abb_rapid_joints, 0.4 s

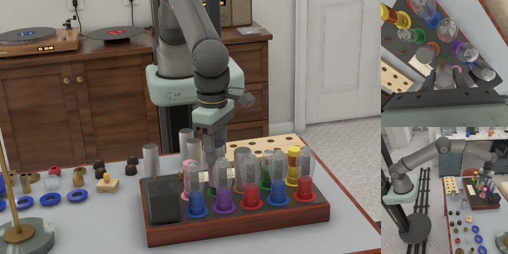R joints 6 56 12 58 -11 67 -45, 720 -4 150, 0 0 -100, 77 -64 0, 42. Torso joints 509. Base. Camera 1767 -186 675, -91 11 -39, 15 99 -7
MoveAbsJ [6.2,56.2,12.4,57.8,-11.0,67.1,-44.9], vmax, fine, tool0;
g_MoveTo 42.2;
Set_torso [509.2];
Set_base [0.0,0.0,0.0];

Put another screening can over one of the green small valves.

MoveAbsJ [6.1,57.7,12.1,58.7,-11.2,64.7,-44.8], vmax, fine, tool0;
g_MoveTo 38.3;
Set_base [0.0,0.2,0.0];
